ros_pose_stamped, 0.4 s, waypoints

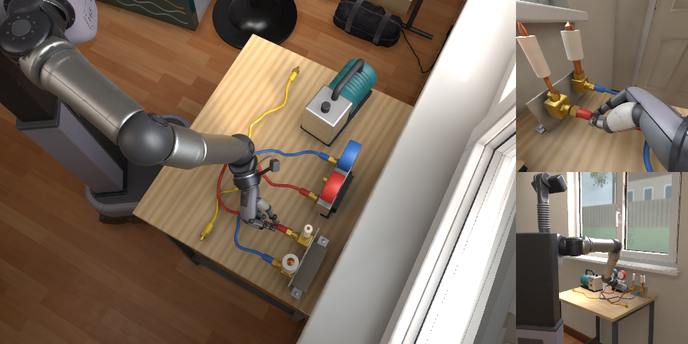R 476 -442 59, 64 -39 -66, -56 -82 -5, 0, tips 13 31 105, 13 47 106, 5 38 53, -8 36 47. Base. Camera 441 -689 1101, 1 35 -94, 100 -9 -2
pose: {position: {x: 0.4765, y: -0.4423, z: 0.0586}, orientation: {x: 0.867, y: -0.280, z: 0.400, w: 0.098}}
gripper: {position: 0.0000}
thumb: {thumb_x: 0.0126, thumb_y: 0.0305, thumb_z: 0.1053}
index: {index_x: 0.0133, index_y: 0.0468, index_z: 0.1064}
middle: {middle_x: 0.0055, middle_y: 0.0377, middle_z: 0.0527}
ring: {ring_x: -0.0083, ring_y: 0.0359, ring_z: 0.0467}
base: {forward: 0.0000, left: 0.0000, turn_left: 0.000}

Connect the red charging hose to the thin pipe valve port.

pose: {position: {x: 0.4927, y: -0.4501, z: 0.0577}, orientation: {x: 0.865, y: -0.280, z: 0.404, w: 0.098}}
gripper: {position: 0.0006}
thumb: {thumb_x: 0.0186, thumb_y: 0.0723, thumb_z: 0.0784}
index: {index_x: 0.0233, index_y: 0.0043, index_z: 0.0759}
middle: {middle_x: 0.0055, middle_y: 0.0375, middle_z: 0.0526}
ring: {ring_x: -0.0083, ring_y: 0.0359, ring_z: 0.0468}
